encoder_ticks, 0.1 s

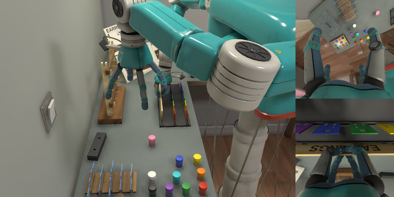R joints 11 83 -65 126 35 -52 35, 225 -413 56, 14 -2 -99, 86 51 11, 5, tips 0 -8 123, 9 0 123, 0 10 123, -10 0 122. L joints 91 42 -62 93 -81 102 -19, 456 120 428, 0 0 -100, 1 -100 0, 126, tips 0 73 123, 73 0 123, 0 -73 123, -73 0 123. Torso joints 593. Base. Camera 593 751 812, -21 -82 -54, -96 27 -3
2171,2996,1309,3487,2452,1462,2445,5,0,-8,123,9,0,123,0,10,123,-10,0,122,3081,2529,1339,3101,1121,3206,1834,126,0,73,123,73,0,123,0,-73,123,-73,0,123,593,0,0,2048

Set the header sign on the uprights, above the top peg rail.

2185,3043,1325,3533,2490,1452,2446,0,0,16,105,-23,0,95,0,-24,94,22,0,96,3081,2529,1339,3101,1121,3206,1834,126,0,73,123,73,0,123,0,-73,123,-73,0,123,593,0,0,2048
